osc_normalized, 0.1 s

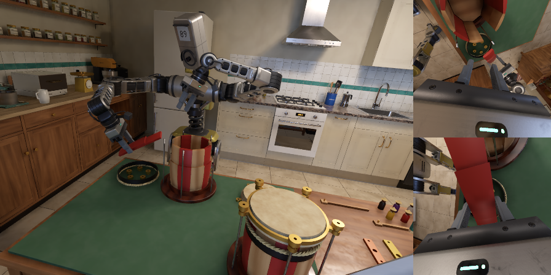R 510 -142 176, -33 40 -85, 92 36 -19, 54. L 429 59 357, 19 -38 -90, 85 -39 35, 39. Base. Camera 1272 341 572, -91 -19 -36, -23 97 8

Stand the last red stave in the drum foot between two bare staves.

[-0.066, 0.050, 0.059, 0.089, 0.036, 0.034, 0.20, -0.031, -0.031, 0.019, -0.011, -0.040, -0.065, 0.24, 0.000, 0.000, 0.000]
